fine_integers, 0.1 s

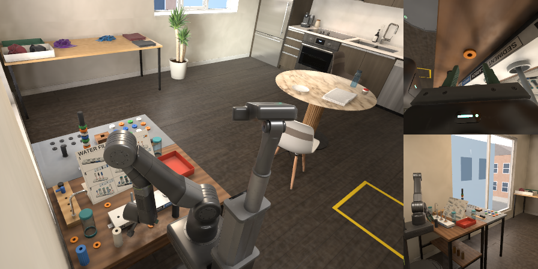R 276 157 51, 30 -46 -84, 83 56 0, 56. Base. Camera -510 480 1141, 66 -50 -56, -55 -83 8
27619,15740,5109,12285,22997,-3678,5593,0,0,0

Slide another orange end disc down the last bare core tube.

27628,15639,3121,12292,23004,-3680,5093,3,1,0
